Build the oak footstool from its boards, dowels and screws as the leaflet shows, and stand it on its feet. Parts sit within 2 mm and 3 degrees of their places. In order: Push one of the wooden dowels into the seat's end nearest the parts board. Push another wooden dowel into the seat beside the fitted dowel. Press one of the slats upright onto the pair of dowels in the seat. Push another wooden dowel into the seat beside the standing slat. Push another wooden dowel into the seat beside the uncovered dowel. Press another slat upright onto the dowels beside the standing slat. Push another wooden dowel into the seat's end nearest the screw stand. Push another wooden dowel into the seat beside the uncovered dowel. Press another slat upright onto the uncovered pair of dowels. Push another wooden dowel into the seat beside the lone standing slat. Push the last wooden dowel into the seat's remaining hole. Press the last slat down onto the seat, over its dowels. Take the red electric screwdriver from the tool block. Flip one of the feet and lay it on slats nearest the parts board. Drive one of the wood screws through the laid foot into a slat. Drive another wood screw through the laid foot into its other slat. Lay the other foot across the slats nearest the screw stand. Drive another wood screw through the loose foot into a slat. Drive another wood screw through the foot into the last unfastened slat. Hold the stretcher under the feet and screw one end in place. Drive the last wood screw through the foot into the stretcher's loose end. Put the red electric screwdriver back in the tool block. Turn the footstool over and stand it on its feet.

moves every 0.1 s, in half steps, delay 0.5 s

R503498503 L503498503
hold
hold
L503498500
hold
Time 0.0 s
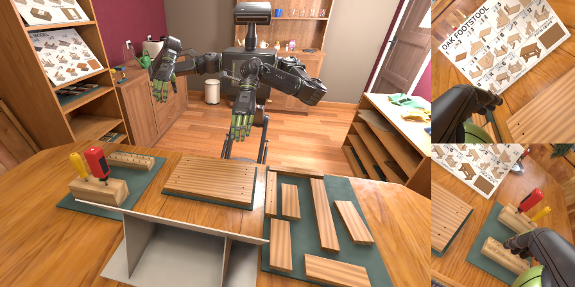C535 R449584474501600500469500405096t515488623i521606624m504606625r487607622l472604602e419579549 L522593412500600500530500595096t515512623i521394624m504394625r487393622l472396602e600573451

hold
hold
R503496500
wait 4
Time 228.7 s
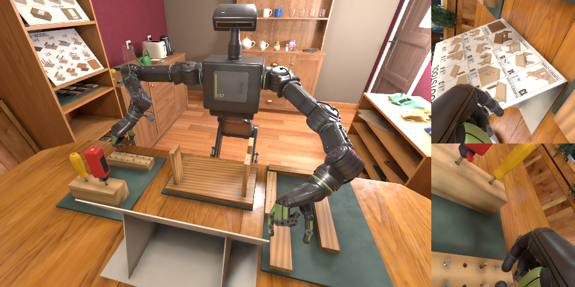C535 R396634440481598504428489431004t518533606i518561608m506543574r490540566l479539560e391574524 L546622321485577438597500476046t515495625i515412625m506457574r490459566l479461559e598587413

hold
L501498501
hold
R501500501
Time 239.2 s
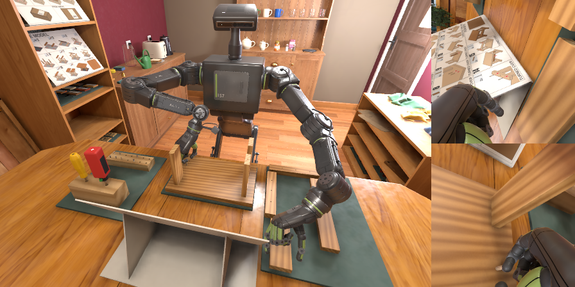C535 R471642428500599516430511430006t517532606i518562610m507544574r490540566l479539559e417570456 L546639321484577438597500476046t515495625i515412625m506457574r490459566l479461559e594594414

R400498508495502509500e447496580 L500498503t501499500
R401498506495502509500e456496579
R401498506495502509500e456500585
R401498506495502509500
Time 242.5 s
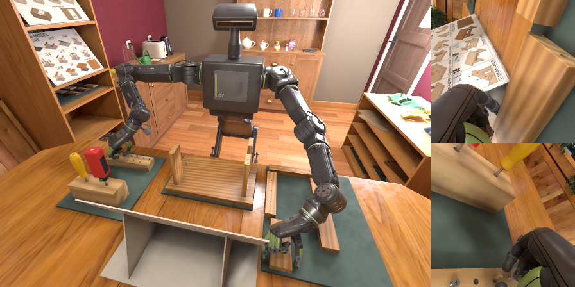C535 R393642433479598505426488434006t517532606i518562607m506544574r490540566l479539559e391570512 L546647321484577438597500475045t515494624i515412625m506457574r490459566l479461559e590597414

hold
Ri500495500 Li500505500
Ri500495500 Lt501496500i499500500
Rt500501500i500495500 Li500499500
Rt500496500i501495500 Lt501496500
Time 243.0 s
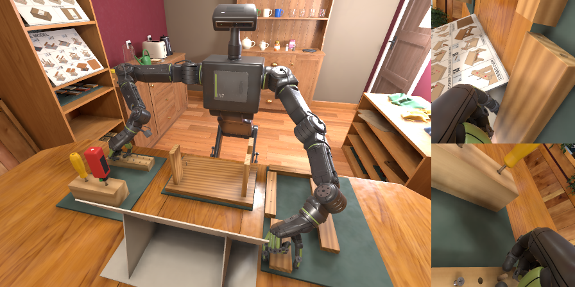C535 R393643433479598505426488434004t517533606i518561607m506544574r490540566l479539559e391570512 L546647321484577438597500475044t515494624i515413625m506457574r490459566l479461559e590597414

Rt500499499i500499499 Lt501499500i501502500
Rt500502498i500499498m500500497r500500497l500500498 Lt501495500i501507500m500500499r500500498l500500499
R501490501i500500499 L502494504m500500497r500500497l500500497
R501478501t500503499i500498499m500500497r500500497l500500497 L503486506t501494500i500507500
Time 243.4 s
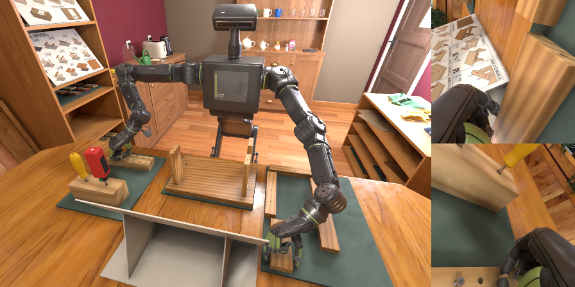C535 R393643433479598505426488434000t517537606i519555608m507544574r490540566l479539559e391570512 L546647321484577438597500475039t514491624i515416625m506457574r490459566l479461559e590597414

R501464501t501503500i500498500m500500497r500500497 L504472507m500500497r500500497l500500498
R501450501m500500497r500500497l501501498 L503460511m500500497r500500497l500500498
R521450501500498500500m500500497r500501498l501501498 L506448517m500500497l500500498
R555460502i500497499m500500497r500501498l500501498 L506436522500498500500
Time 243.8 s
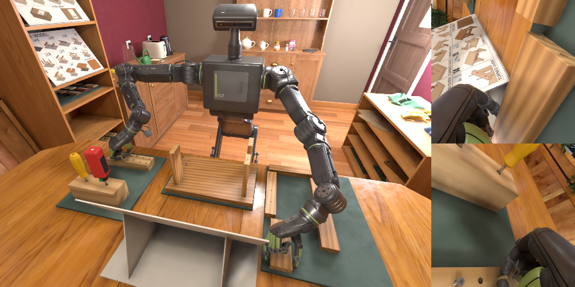C535 R393643433479598505426488434000t517536605i519554607m507544572r490540564l479539558e391570513 L546647321484577438597500475037t515490624i515418625m506457573r490459564l479461558e590597414

R584474502501496501500t500503499 L508428527501494501500t500494500m500499498r500499498l500499498
R598486501r500501499e505482433 L508422529503492503500e556472511
R605496502500498500500 L510420534506488503500e554466512
R606498501500496500500 L508420538507482504500e551466515
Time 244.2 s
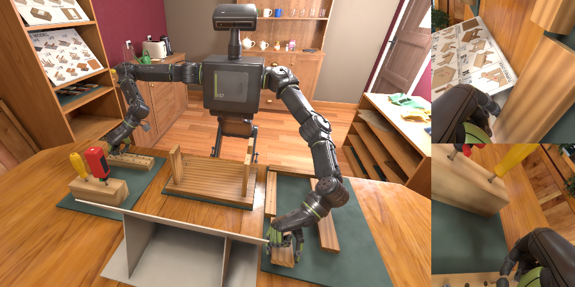C535 R394634433480598505426488433000t518537606i519554608m507544568r490540561l479540555e391569515 L547639323484577438597500475037t515490625i515418625m506457568r490460561l479460555e597596416

R605498502 L507422537509476505500
R603498504503498500500 L505424535510472507500
R603500504503496500500 L507428534512470508500
R603500501e554500392 L507434534512468508500
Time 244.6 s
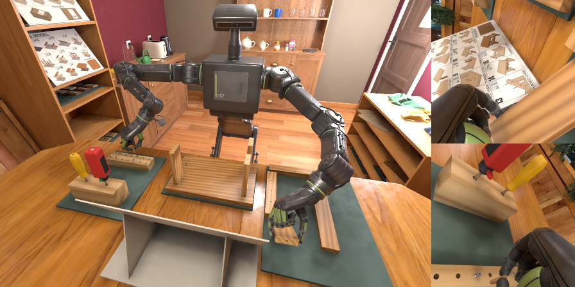C535 R415631432479598504428487432000t517537606i519554608m507544566r490541559l478541554e392566502 L549623329487578438598501482037t515490625i515418625m506456567r490459559l478459553e610590419

R605500502501498499500e571480389 L505440535513466507500
R605498502501496499500e591458391 L504448539513466507500
R596504503e599454403 L507452545512464508500t499494500
R586518501e602468417 L507454551512464508500
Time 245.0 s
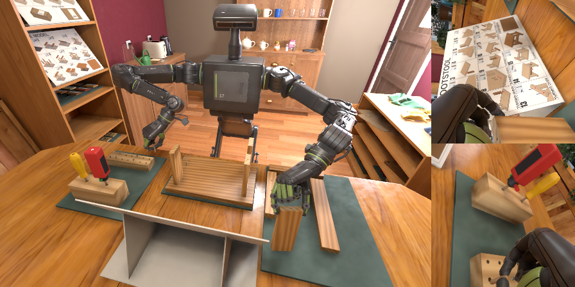C535 R438631432479598504430487430000t517537606i519554608m507544566r490542559l478541554e399565480 L550608337496582442600507502037t515490625i515418625m506456567r490459559l478459553e619583422

R562534504501498499500e579494442 L506456555513466507500
R531544502e544520467 L505456556513466507500
R509538503e521522484 L502456557513464507500
R500518503e508512494 L505456556513464507500
